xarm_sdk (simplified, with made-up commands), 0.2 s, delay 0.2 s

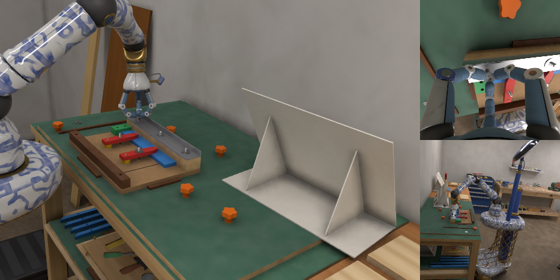R 534 129 83, -3 -18 -98, -54 -82 16, 17, tips 0 -17 132, 14 8 132, -15 8 132. Base. Camera -132 -1052 593, 59 71 -39, 79 -61 8
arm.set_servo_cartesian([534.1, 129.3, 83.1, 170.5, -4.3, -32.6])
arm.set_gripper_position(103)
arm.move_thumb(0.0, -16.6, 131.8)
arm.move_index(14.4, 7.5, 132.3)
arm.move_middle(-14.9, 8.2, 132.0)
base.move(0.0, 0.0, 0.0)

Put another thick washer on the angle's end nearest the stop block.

arm.set_servo_cartesian([531.9, 128.7, 83.5, 170.3, -4.2, -32.6])
arm.set_gripper_position(12)
arm.move_thumb(0.0, -14.2, 130.2)
arm.move_index(7.4, 5.6, 128.3)
arm.move_middle(-8.5, 4.9, 127.9)
base.move(0.0, 0.1, 0.0)
